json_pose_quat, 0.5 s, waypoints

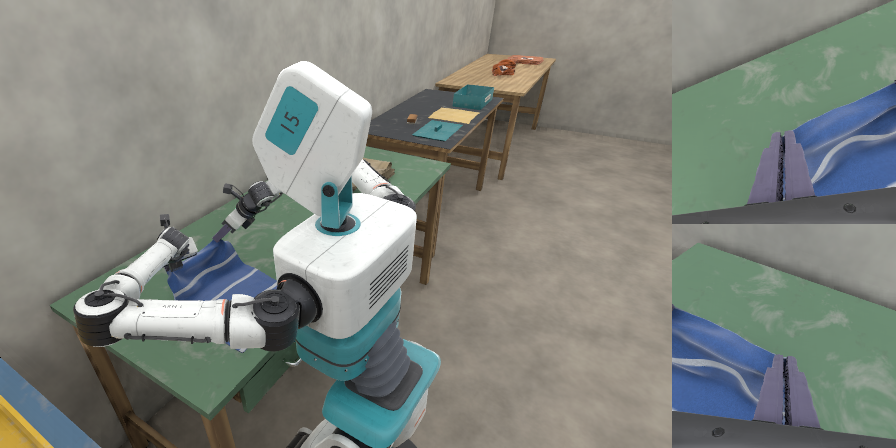R 618 -65 928, 66 24 -71, 33 -94 0, 4. L 617 127 928, 66 -22 -72, -32 -95 0, 4. Base. Camera -392 631 1681, 51 -68 -52, -81 -58 -2
{"right": {"position": [0.618, -0.065, 0.928], "rotation": [0.065, -0.913, -0.156, -0.372], "gripper": 0.004}, "left": {"position": [0.617, 0.127, 0.928], "rotation": [0.062, 0.914, -0.148, 0.372], "gripper": 0.004}, "base": [0.000, 0.000, 0.000]}

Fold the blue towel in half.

{"right": {"position": [0.582, -0.066, 0.938], "rotation": [0.094, -0.877, -0.188, -0.432], "gripper": 0.002}, "left": {"position": [0.581, 0.128, 0.938], "rotation": [0.091, 0.881, -0.179, 0.429], "gripper": 0.003}}
